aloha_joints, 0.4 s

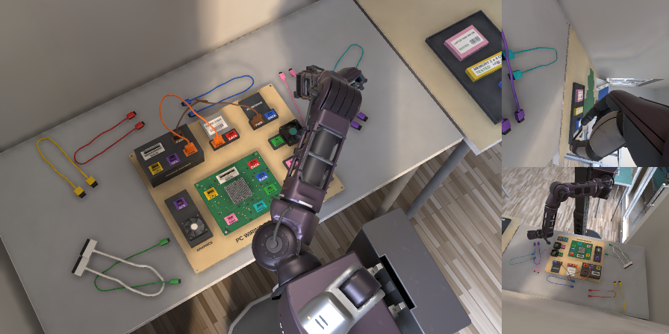R joints 69 141 -147 78 64 -58 85, -368 -511 175, -50 49 -71, -76 -64 9, 14, tips 13 20 105, 13 58 106, 6 36 62, -8 34 55, -18 33 50. Torso joints 736. Base. Camera 298 88 1583, -20 -34 -92, -90 44 3
[1.206, 2.464, -2.562, 1.361, 1.109, -1.009, 1.492, 0.18, 0.013, 0.020, 0.105, 0.013, 0.058, 0.106, 0.006, 0.036, 0.062, -0.008, 0.034, 0.055, -0.018, 0.033, 0.050, 0.736, 0.000, 0.000, 0.000]

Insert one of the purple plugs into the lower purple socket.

[1.722, 2.509, -2.586, 0.886, 1.033, -1.107, 1.242, 0.18, 0.013, 0.020, 0.105, 0.013, 0.059, 0.106, 0.006, 0.036, 0.062, -0.008, 0.034, 0.054, -0.018, 0.033, 0.050, 0.734, 0.000, 0.000, 0.000]
